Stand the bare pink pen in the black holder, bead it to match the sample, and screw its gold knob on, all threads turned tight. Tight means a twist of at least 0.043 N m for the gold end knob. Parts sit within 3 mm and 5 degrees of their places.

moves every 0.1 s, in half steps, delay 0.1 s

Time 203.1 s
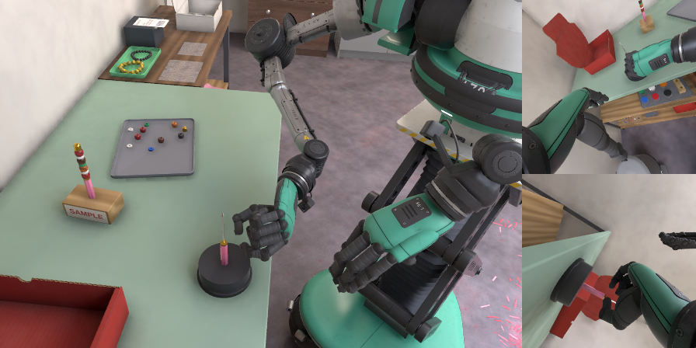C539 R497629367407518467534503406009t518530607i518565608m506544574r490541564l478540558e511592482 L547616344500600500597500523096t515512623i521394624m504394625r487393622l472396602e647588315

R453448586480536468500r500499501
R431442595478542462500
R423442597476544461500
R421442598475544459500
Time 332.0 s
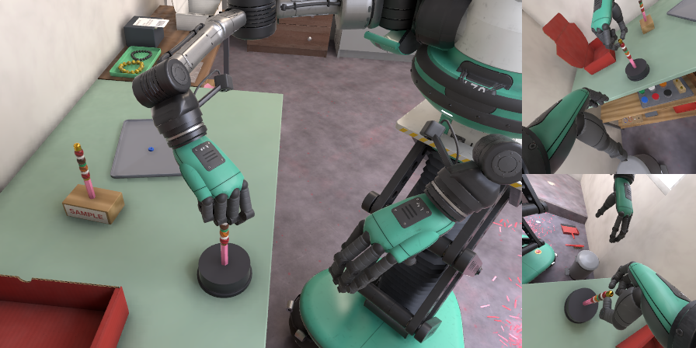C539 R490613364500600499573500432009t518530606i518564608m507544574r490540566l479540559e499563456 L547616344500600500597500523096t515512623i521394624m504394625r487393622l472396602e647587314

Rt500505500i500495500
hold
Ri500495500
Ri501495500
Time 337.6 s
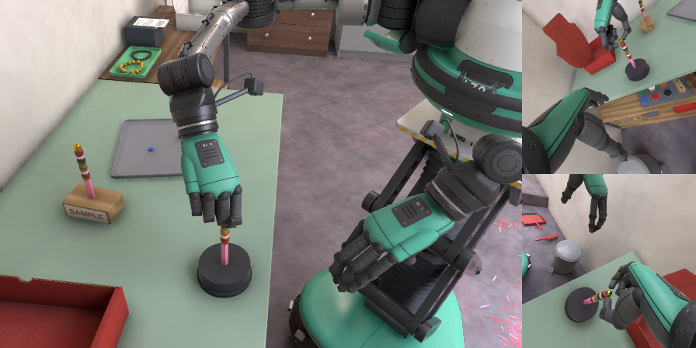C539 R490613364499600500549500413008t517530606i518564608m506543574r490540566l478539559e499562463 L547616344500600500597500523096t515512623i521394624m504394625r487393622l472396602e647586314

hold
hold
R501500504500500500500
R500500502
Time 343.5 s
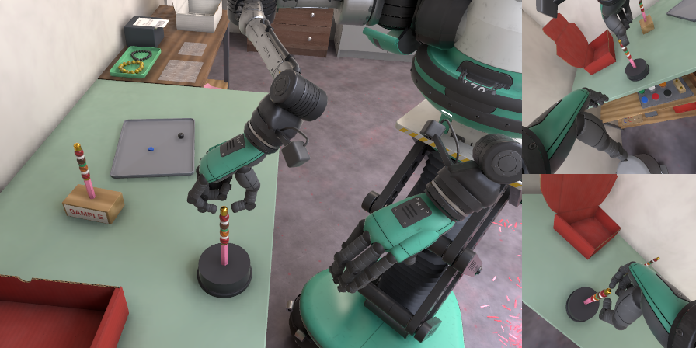C539 R491613366501600494401500485010t517529606i517565608m506543574r490540566l478539559e499557457 L547616344500600500597500523096t515512623i521394624m504394625r487393622l472396602e647587314

R496500501477436489500
R496502501473438484500
R496502501470442478500
R498502500469446473500
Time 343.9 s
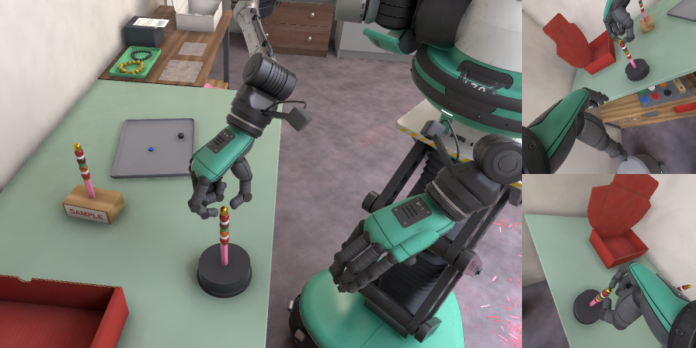C539 R491613366512598483417501444010t517529606i517565608m506543574r490540566l478539559e500559473 L547616344500600500597500523096t515512623i521394624m504394625r487393622l472396602e647587314

R496502499467452467500
R493502498466458461500
R493502498466464455500e507552504
R493502498467470448500
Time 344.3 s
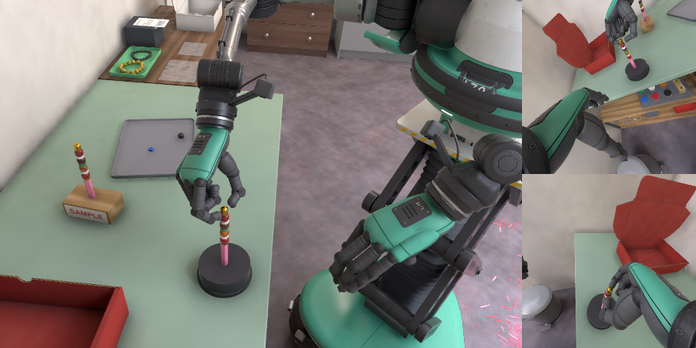C539 R492614365540588472442501419010t517529606i517565608m506543574r490540566l478539559e502562481 L547616344500600500597500523096t515512623i521394624m504394625r487393622l472396602e647587314

R496504499467476442500
R498502499467482440500
R500502498467486440500
R500502498469492440500e518582463
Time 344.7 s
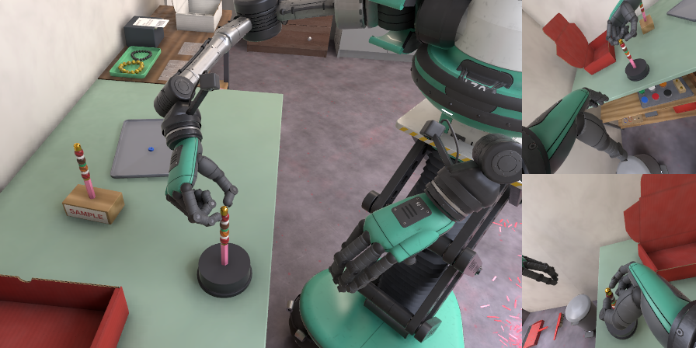C539 R492613365573560466457500410010t517529606i517565608m506543574r490540566l478539559e503574478 L547616344500600500597500523096t515512623i521394624m504394625r487393622l472396602e647586314

R500504500477496448500
R502504501488498468500e516548482
hold
hold
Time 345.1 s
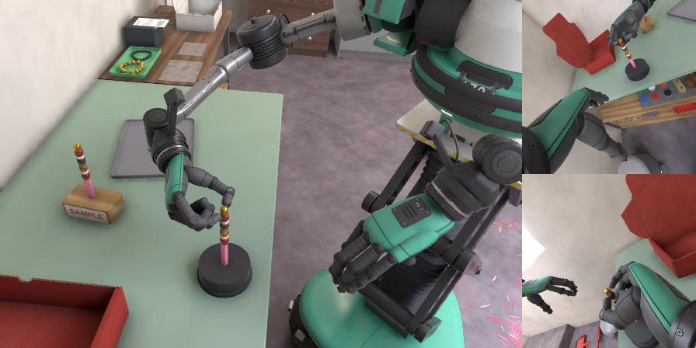C539 R492612364588527462461499408010t517529606i517565608m506543574r490540566l478539559e506587472 L547616344500600500597500523096t515512623i521394624m504394625r487393622l472396602e647587314

hold
hold
hold
R500500498
R501498498
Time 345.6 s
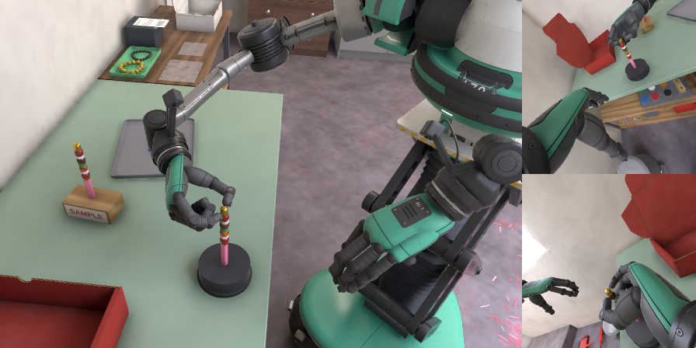C539 R492612364589526462461499408010t517529606i517565608m506543574r490540566l478539559e506588472 L547616344500600500597500523096t515512623i521394624m504394625r487393622l472396602e647586314

hold
R500498500500502500500
hold
R500500500
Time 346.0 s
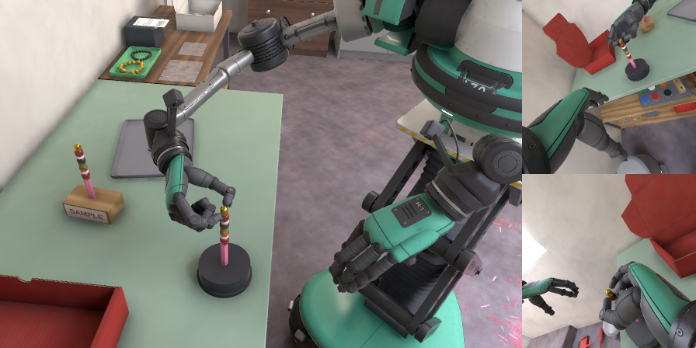C539 R492612364589526461460499408010t517529606i517565608m506543574r490540566l478539559e506588472 L547616344500600500597500523096t515512623i521394624m504394625r487393622l472396602e647586314

hold
Rt500505500i501495500
hold
Ri500495500
Ri500495500
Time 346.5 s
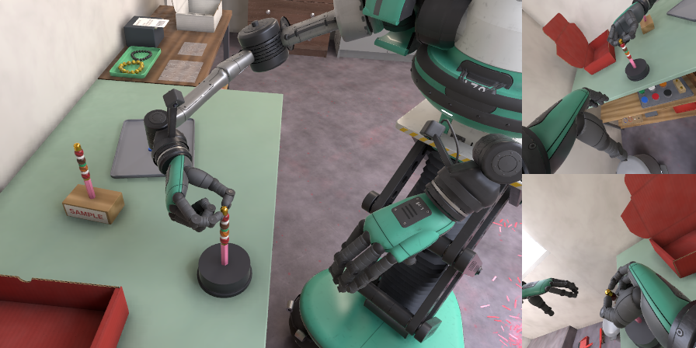C539 R492612364589526461460499408004t517533606i518561608m506543574r490540566l478539559e506588472 L547616344500600500597500523096t515512623i521394624m504394625r487393622l472396602e647586314

Rt500501500i500495500
Rt500502500i501494499
Rt501500499i501498498
Rt501505497i501495496m500500498r500500498l500500498
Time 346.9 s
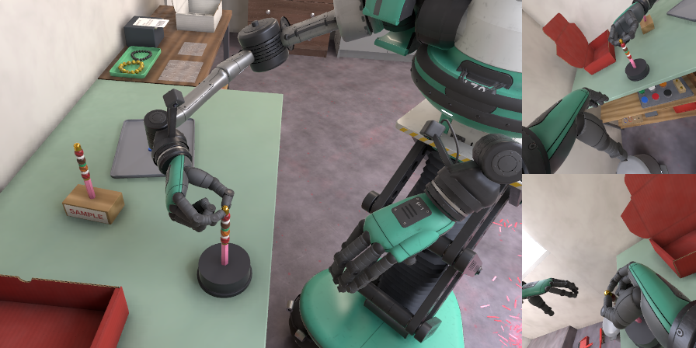C539 R492612364589526461460499408001t517534607i518557609m506543574r490540566l478539559e506588472 L547616344500600500597500523096t515512623i521394624m504394625r487393622l472396602e647586314

Rt501509494i501492494m500500497r500500497l501500497
Rt501509495i502491495m500500497
R500500502500514500500t501511495i502489495m500500497r500500497l501501497e510512524
R502502501500538500500m500500497r500500497e526522564
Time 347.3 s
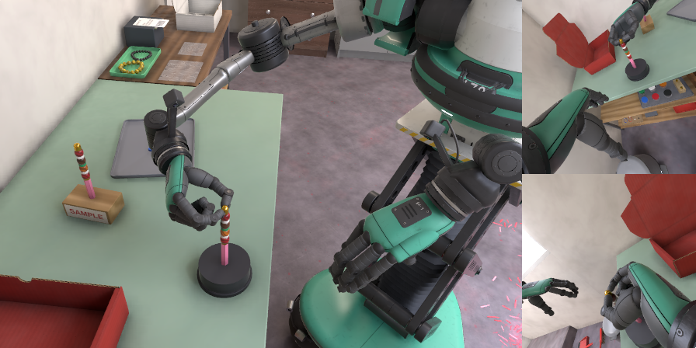C539 R492612364588526461460499408001t518534606i519557608m506543571r491540563l479539557e506588472 L547616344500600500597500523096t515512623i521394624m504394625r487393622l472396602e647586314

R503502503500558500500m500500497l500500498e538524589
R503504505500566500500i502489493m500500497r500500497l500500498
R503504505500566500500
R505506503500566498500m500500497r499501497l500501498
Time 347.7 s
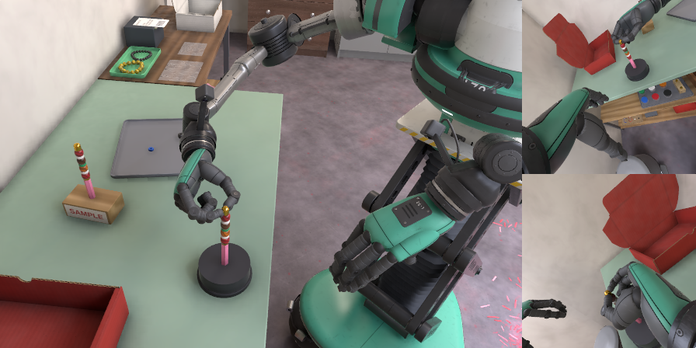C539 R492612363567526431428499430000t517534606i518557609m507543567r491540559l479540554e512591487 L547616344500600500597500523096t515512623i521394624m504394625r487393622l472396602e647586314

R506504501500564498500
R506500501498564499500
R504500501498564500500m500501498r500501499l500501499
R504500501500566500500
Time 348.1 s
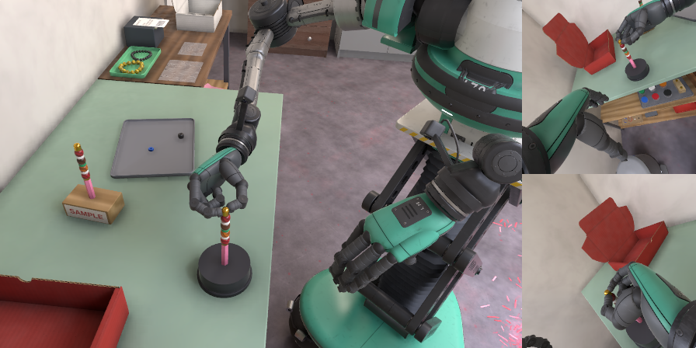C539 R491612363532524408406499467000t517535605i518557609m507543564r490541557l479541552e512582495 L547616344500600500597500523096t515512623i521394624m504394625r487393622l472396602e647586314

R504502501502554500500
R504502499502532500500i503488491m500501499r500501499
Rt502509497
hold
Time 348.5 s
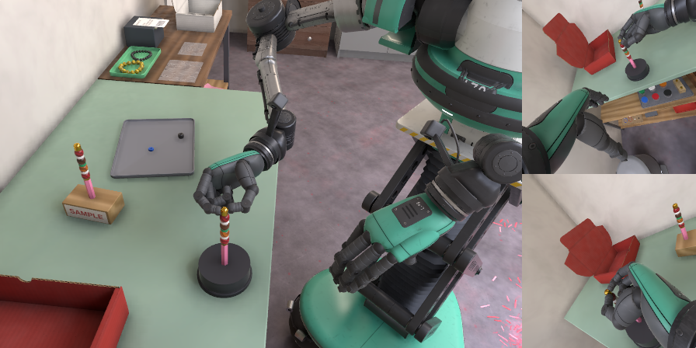C539 R491612363503525403400499497001t517536604i518557610m507545563r490542556l478542551e511584491 L547616344500600500597500523096t515512623i521394624m504394625r487393622l472396602e647586314

hold
R500502500t501505499i502493496
Rt500501500i500499500
Rt499499500i499501500
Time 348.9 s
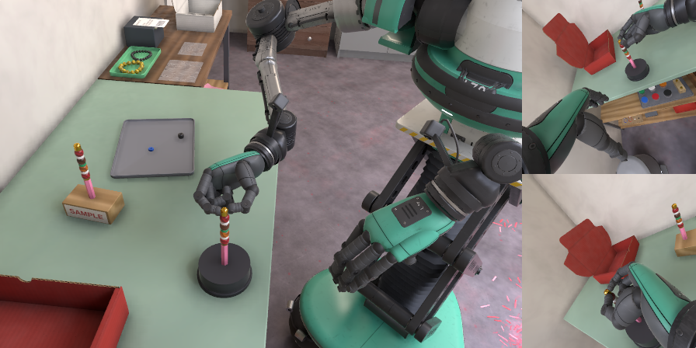C539 R491612363502525403400499497001t518536605i519557610m507545562r490542556l478542551e511584491 L547616344500600500597500523096t515512623i521394624m504394625r487393622l472396602e647586314

Rt499498500i499502500
Rt499497500i499502499
Rt500497500i500503500
Rt500495501i499507499m500499504r500498502l500499502
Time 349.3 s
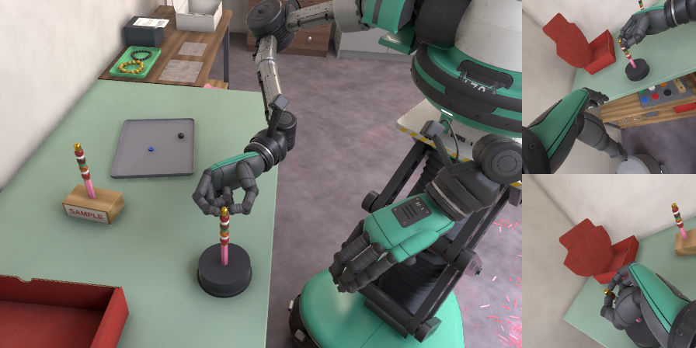C539 R491613363502525403400499497004t517533605i518560609m507545562r490542556l478542551e511584491 L547616344500600500597500523096t515512623i521394624m504394625r487393622l472396602e647586314

Rt500497501i499505499m500499506r500498506l500499503
Rm500500506l501497504
Ri500500499m500500506l501499505
R500498500500488500500m500500505r500500502
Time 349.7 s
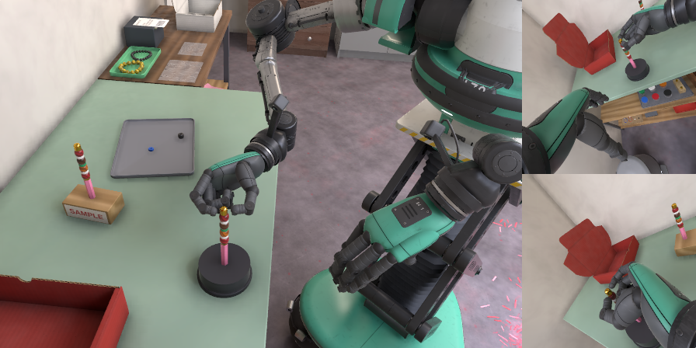C539 R491613363502525403400499497010t517530606i517565609m507544569r490540561l479539555e511584491 L547616344500600500597500523096t515512623i521394624m504394625r487393622l472396602e647586314

R498494499500466500500m500499504r500500502l500500503
R496494501500448500500m500499503r500500502
R496494501500442500500t500499501r500500502l500500502
R498498499500440500500r500500502
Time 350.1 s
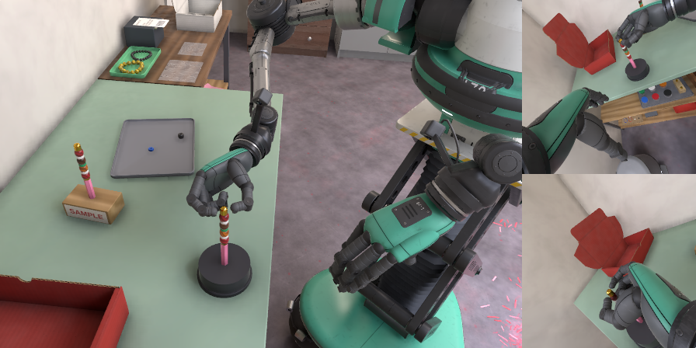C539 R491612362526525407404499473009t517530606i517565608m507543574r490540564l479539559e511581494 L547616344500600500597500523096t515512623i521394624m504394625r487393622l472396602e647586314

R495502497502440500500e525564492
R494508501504442499500r500500501
R494502501500440500500
R494498499499436502500
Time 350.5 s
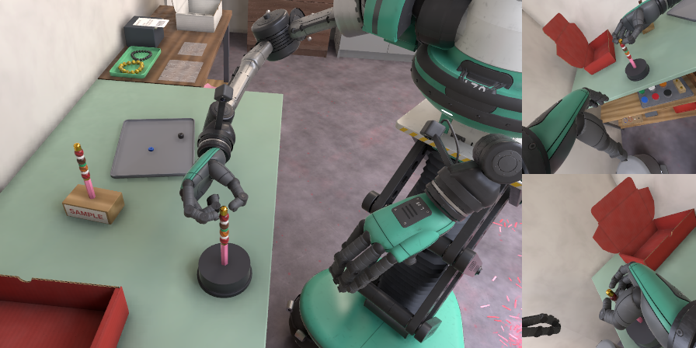C539 R492612363561526425422500437010t517529607i517565608m507543574r490540566l479539560e514590492 L547616344500600500597500523096t515512623i521394624m504394625r487393622l472396602e647586314

R495496497498434500500
R497496497500434500500
R501500498500452500500
hold
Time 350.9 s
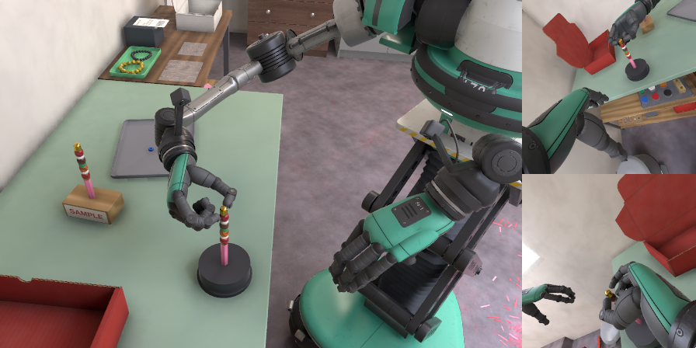C539 R492612363587525458457499410010t517529607i517565608m507543574r490540566l479539560e511596475 L547616344500600500597500523096t515512623i521394624m504394625r487393622l472396602e647586314

hold
hold
hold
Rt500505500i500495500
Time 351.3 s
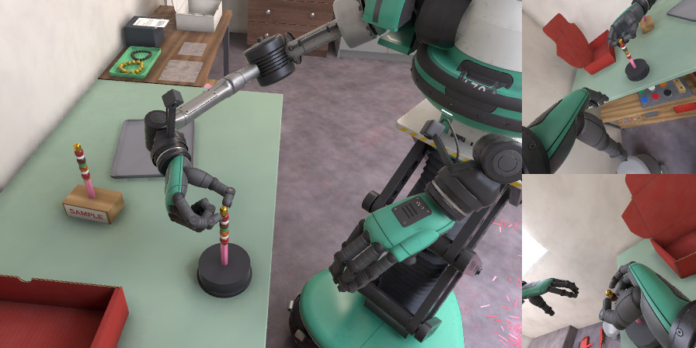C539 R492612364589526462461498408010t517529607i517565608m507543574r490540566l479539560e510596470 L547616344500600500597500523096t515512623i521394624m504394625r487393622l472396602e647586314

hold
Ri501495500
Ri501495500
Rt500501500i501495500
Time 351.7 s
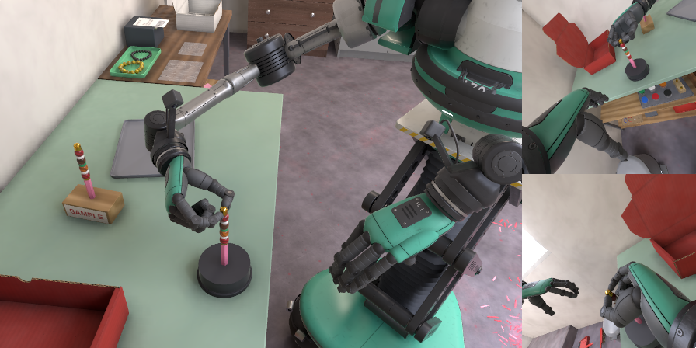C539 R492612363589526462461499408003t517534607i518560608m507543574r490540566l479539560e510596470 L547616344500600500597500523096t515512623i521394624m504394625r487393622l472396602e647586314

Ri500497500
Rt500501498i500497498m500500499l500500499
Rt501505496i501495496m500500497r500500497l500500497
Rt502508495i502492495l501500497
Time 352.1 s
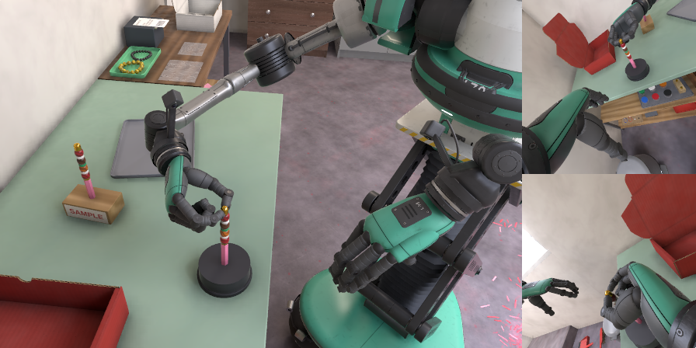C539 R492612363589526462461499408002t517533606i518557608m507543574r490540566l478539559e510596470 L547616344500600500597500523096t515512623i521394624m504394625r487393622l472396602e647586314

Rm500500497r500500497
R500498502500510500500t501509496i501491495m500500497r500500497l501501498
R501500504500534500500t501510496i501490495m500500497l501500498e510496566
R501502506500554500500m500500497r500500497l500500498
